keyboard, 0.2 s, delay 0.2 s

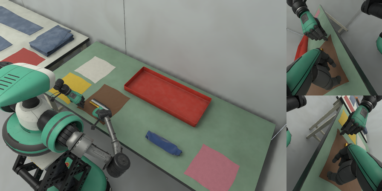R -262 1241 856, 14 96 23, -79 -3 62, 16, tips 15 25 125, 15 68 125, 6 44 74, -10 40 66, -21 39 60. L -422 1241 966, 17 97 19, -84 4 54, 15, tips 15 -26 124, 15 -68 125, 6 -44 74, -10 -40 66, -21 -39 60. Base. Camera 1274, 2 76 65, 100 -3 0

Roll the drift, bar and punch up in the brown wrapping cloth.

R> f7 L> d1 f7 w1
